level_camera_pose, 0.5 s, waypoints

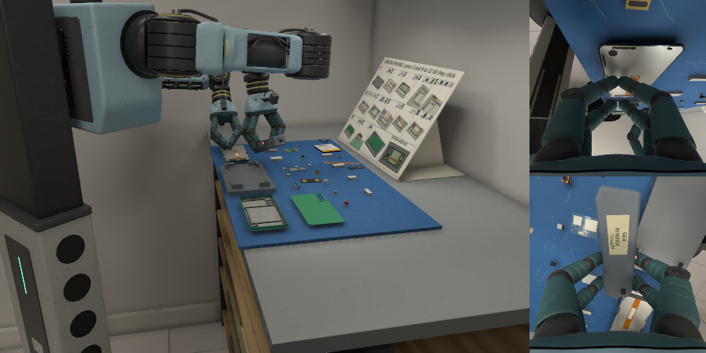R -2 328 1190, 13 97 -21, -87 1 -50, 31, tips 19 -24 130, 19 24 131, -19 27 131, -19 -24 130. L -115 359 1310, 13 77 -63, 98 -1 20, 0, tips 18 8 130, 19 -6 129, -19 -8 130, -19 9 131. Base. Camera 401, 0 33 94, 100 1 0
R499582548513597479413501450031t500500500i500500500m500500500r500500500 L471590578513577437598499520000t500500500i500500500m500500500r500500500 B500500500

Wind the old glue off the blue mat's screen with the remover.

R500582547513597478413500450017t500519493i498467484m498470489r498532485 L471591577513577437598500520002t501502501i500498501m500501501
